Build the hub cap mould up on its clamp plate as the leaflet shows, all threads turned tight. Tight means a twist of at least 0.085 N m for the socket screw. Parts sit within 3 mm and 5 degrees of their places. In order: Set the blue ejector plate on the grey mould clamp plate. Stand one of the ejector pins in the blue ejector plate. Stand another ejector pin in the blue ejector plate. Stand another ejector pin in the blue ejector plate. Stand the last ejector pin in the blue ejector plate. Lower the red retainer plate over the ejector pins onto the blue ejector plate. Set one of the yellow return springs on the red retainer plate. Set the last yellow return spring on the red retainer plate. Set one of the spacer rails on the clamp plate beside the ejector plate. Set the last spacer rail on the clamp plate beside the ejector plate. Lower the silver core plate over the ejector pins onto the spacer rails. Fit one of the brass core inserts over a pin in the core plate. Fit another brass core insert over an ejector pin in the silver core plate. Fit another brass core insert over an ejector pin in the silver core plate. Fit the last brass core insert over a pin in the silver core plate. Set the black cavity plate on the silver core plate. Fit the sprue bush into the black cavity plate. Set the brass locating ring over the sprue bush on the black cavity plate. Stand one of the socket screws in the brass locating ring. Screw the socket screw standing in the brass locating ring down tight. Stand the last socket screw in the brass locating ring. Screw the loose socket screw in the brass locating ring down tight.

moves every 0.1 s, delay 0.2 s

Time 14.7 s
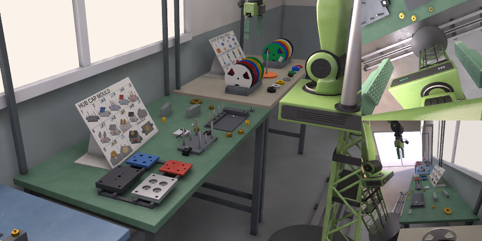C521 R575578707500600500558500581104e634425663

hold
B500498504
B500493513
B500486526
B499478539
B499472551
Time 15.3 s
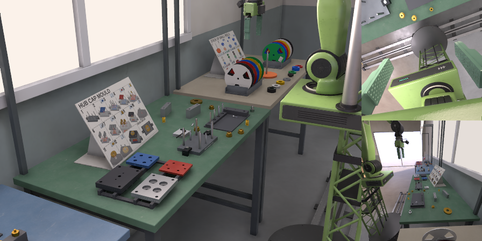C521 R575578706501600500556500583104e634425664

B498466560
B495462568
B493460573
B491459575
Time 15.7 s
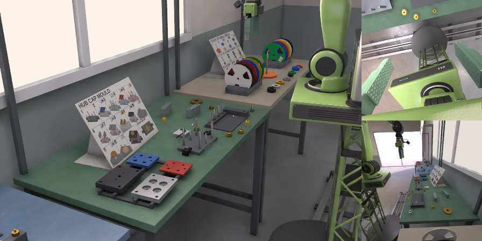C521 R573578704501600500542500591104e638425671

B488459575
B486461573
B486465569
B486470562
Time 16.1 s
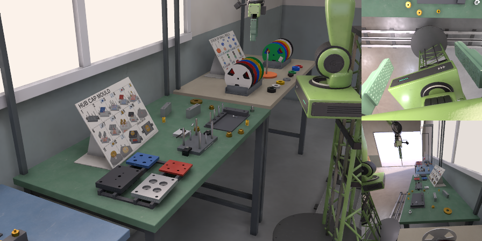C521 R575578699501600500524500597104e646425681

B486475552
B488481541
B491487529
B495493517
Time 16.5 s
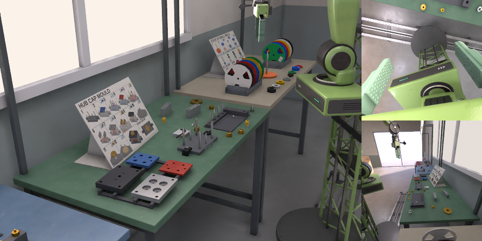C521 R580578694500600500503500600104e653425689

hold
hold
hold
hold
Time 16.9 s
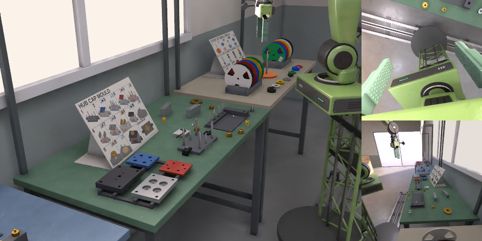C521 R582578692500600500499500600104e655425692

hold
hold
R491500494500501500500
R480500488
R467502481500502500500
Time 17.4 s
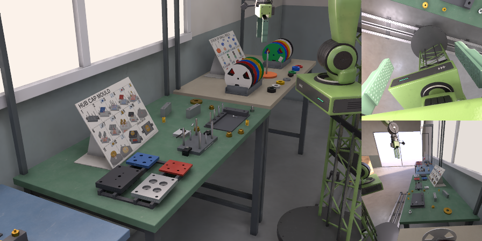C521 R582578692500600500499500600104e655425692

R459504476500504500500
R454506473500504500500
R453508473500503500500
R454510473499503501500
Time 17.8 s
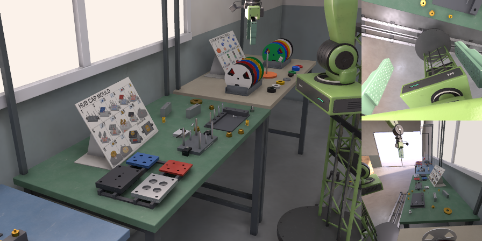C521 R567579683501600501504499600104e642426690

R454512473499504501500
R454513473500504501500
R454515473500504500500
R455516474500504500500
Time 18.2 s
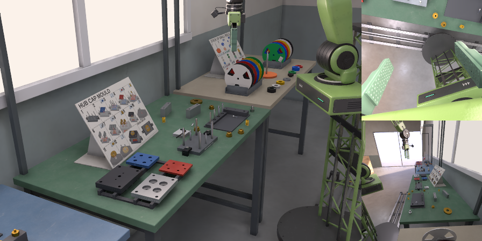C521 R546583671501600500509500600104e622431685

R455518474499504501500
R456519474499503501500
R457521475500503501500
R457523475500504501500
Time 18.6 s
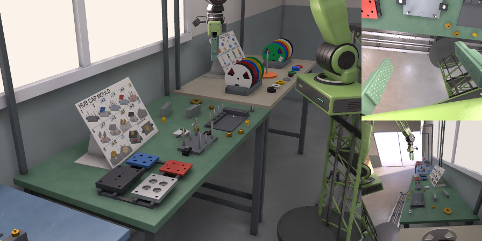C521 R527590660501600500515500599104e601438677

R457524475500504501500
R458525476499504501500
R459527476499504500500
R460528477500504500500
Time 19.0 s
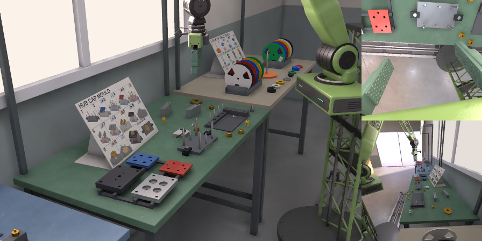C521 R508600649501600501520499598104e582448669

R461530477500503501500
R462532478500503501500
R464534479500504501500
R465537479500504501500
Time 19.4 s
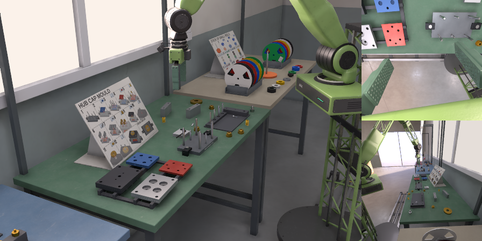C521 R491613638501600500525499597104e565460661

R467538480499504501500
R468540482499503500500
R470542483500503500500
R473545484500504501500
